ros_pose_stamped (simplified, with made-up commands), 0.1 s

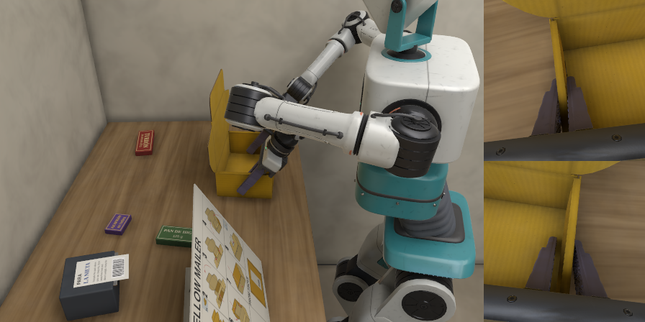R 492 -251 27, 57 11 -82, 18 -98 0, 24. L 450 -17 32, 57 10 -82, 18 -98 0, 9. Base. Camera 110 992 804, 27 -80 -54, -95 -30 -3
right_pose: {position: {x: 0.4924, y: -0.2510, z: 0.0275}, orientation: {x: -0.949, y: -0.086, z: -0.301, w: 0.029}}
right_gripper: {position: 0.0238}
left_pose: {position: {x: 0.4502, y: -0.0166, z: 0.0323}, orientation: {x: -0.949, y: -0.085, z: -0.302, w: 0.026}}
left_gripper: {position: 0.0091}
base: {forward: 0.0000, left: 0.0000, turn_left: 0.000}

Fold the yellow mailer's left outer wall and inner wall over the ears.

right_pose: {position: {x: 0.4930, y: -0.2508, z: 0.0266}, orientation: {x: -0.949, y: -0.085, z: -0.301, w: 0.030}}
right_gripper: {position: 0.0342}
left_pose: {position: {x: 0.4494, y: -0.0160, z: 0.0273}, orientation: {x: -0.950, y: -0.080, z: -0.301, w: 0.022}}
left_gripper: {position: 0.0065}
base: {forward: -0.0002, left: 0.0000, turn_left: 0.000}
